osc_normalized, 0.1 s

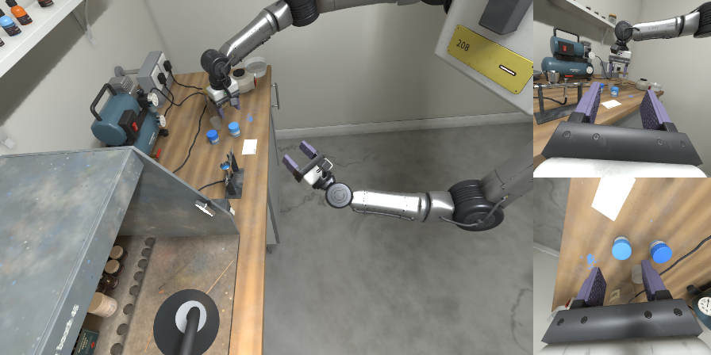R 648 -409 122, 1 0 -100, 95 32 1, 56. L 517 -107 126, 37 -86 34, -92 -39 0, 62. Base. Camera 707 407 731, -11 -61 -79, -94 33 -12

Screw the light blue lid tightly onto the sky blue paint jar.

[0.000, 0.000, 0.000, 0.000, 0.000, 0.000, -0.20, 0.000, 0.000, 0.000, 0.000, 0.000, 0.000, -0.32, 0.000, 0.000, 0.000]
